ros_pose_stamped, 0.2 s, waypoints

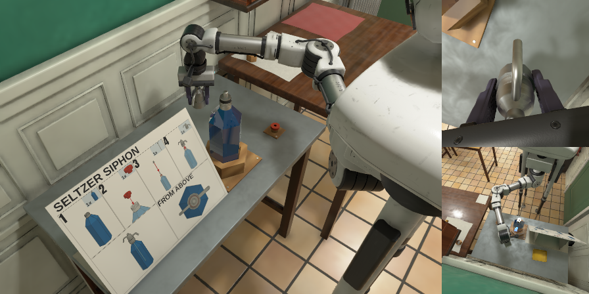R 815 -32 901, -1 -1 -100, 67 74 -1, 45. Base. Camera 72 531 1632, 52 -46 -72, -67 -74 -1
pose: {position: {x: 0.8155, y: -0.0324, z: 0.9008}, orientation: {x: -0.360, y: -0.933, z: 0.006, w: 0.004}}
gripper: {position: 0.0452}
base: {forward: 0.0000, left: 0.0000, turn_left: 0.000}

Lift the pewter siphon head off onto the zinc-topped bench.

pose: {position: {x: 0.8266, y: -0.0355, z: 0.8387}, orientation: {x: -0.360, y: -0.933, z: 0.004, w: -0.002}}
gripper: {position: 0.0353}
base: {forward: 0.0000, left: -0.0002, turn_left: 0.000}
